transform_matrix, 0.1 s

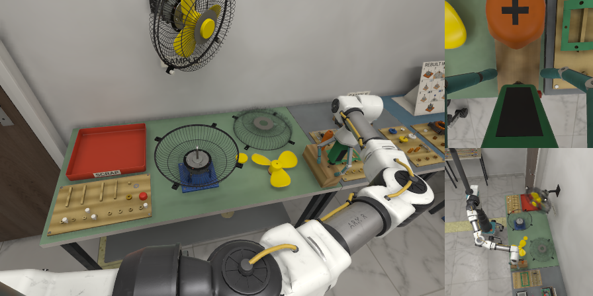R 531 -699 886, 0 0 -100, -41 -91 0, 78, tips 0 -45 199, 39 23 200, -39 23 200. Base. Camera -39 -154 1601, 69 -10 -72, -9 -99 6
matrix: 0.913 -0.408 0.000 0.531 -0.408 -0.913 -0.002 -0.699 0.001 0.002 -1.000 0.886; gripper: 0.078; thumb: 0.000 -0.045 0.199; index: 0.039 0.023 0.200; middle: -0.039 0.023 0.200
base: 0.000 0.000 0.000

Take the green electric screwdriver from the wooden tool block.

matrix: 0.913 -0.408 0.001 0.531 -0.408 -0.913 -0.002 -0.699 0.002 0.002 -1.000 0.886; gripper: 0.074; thumb: 0.000 -0.042 0.199; index: 0.037 0.021 0.199; middle: -0.036 0.022 0.200
